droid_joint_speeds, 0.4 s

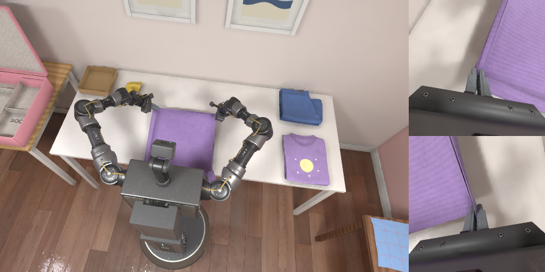R joints 108 33 -116 91 -49 9 -116, 646 -195 905, 29 31 -90, 96 -8 28, 4. L joints 105 42 -118 93 -32 15 -114, 641 206 904, 30 -55 -78, -95 -19 -23, 4. Torso joints 643. Base. Camera -316 -195 2344, 48 3 -88, 14 -99 4

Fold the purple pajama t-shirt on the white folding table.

[0.01, 0.00, 0.00, 0.02, 0.00, -0.01, 0.01, 0.95, 0.01, 0.01, 0.00, 0.02, 0.00, -0.01, 0.00, 1.00, 0.000, 0.268, 0.000, 0.000]
